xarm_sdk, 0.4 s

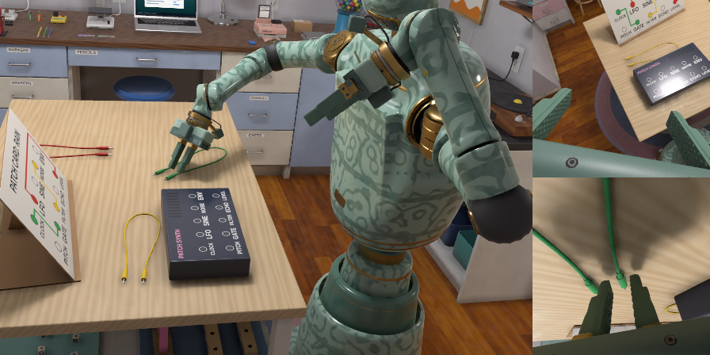R 491 -296 830, 47 34 -82, -59 81 0, 21. L 360 287 1229, 63 -27 -73, -62 -74 -26, 110. Base. Camera 762 1135 1604, -31 -82 -48, -95 29 10
right.set_servo_cartesian([490.8, -295.8, 829.6, -179.7, 35.1, -143.7])
right.set_gripper_position(163)
left.set_servo_cartesian([359.7, 287.0, 1229.0, -160.3, -39.0, -52.6])
left.set_gripper_position(850)
base.move(0.0, 0.0, 0.0)

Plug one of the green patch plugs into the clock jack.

right.set_servo_cartesian([496.2, -291.3, 822.2, -179.7, 35.1, -143.7])
left.set_servo_cartesian([359.7, 287.1, 1229.0, -160.4, -39.0, -52.6])
base.move(0.0, -0.1, 0.0)
